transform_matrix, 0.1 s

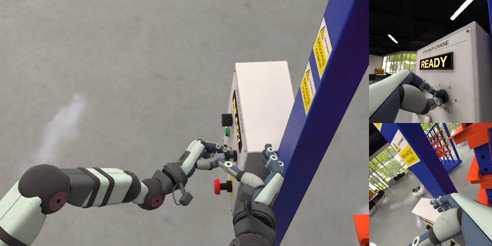R 509 -192 1359, 65 73 -20, 68 -68 -27, 81, tips 13 -10 103, 18 89 104, 3 90 105, -11 90 102. L 656 -128 1062, 47 -81 -36, -82 -25 -52, 1, tips 13 -29 105, 15 -47 105, 6 -38 53, -8 -37 47. Camera 48 -245 2193, 49 18 -85, 37 -93 2
right matrix: 0.335 0.684 0.648 0.509 -0.034 -0.678 0.734 -0.192 0.942 -0.268 -0.204 1.359; gripper: 0.081; thumb: 0.013 -0.010 0.103; index: 0.018 0.089 0.104; middle: 0.003 0.090 0.105; ring: -0.011 0.090 0.102
left matrix: -0.328 -0.818 0.472 0.656 -0.537 -0.249 -0.806 -0.128 0.777 -0.518 -0.357 1.062; gripper: 0.001; thumb: 0.013 -0.029 0.105; index: 0.015 -0.047 0.105; middle: 0.006 -0.038 0.053; ring: -0.008 -0.037 0.047

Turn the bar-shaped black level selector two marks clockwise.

right matrix: 0.334 0.685 0.648 0.509 -0.032 -0.679 0.734 -0.191 0.942 -0.266 -0.204 1.359
left matrix: -0.322 -0.822 0.469 0.655 -0.535 -0.251 -0.807 -0.122 0.781 -0.511 -0.359 1.062; index: 0.014 -0.048 0.105; middle: 0.006 -0.038 0.052
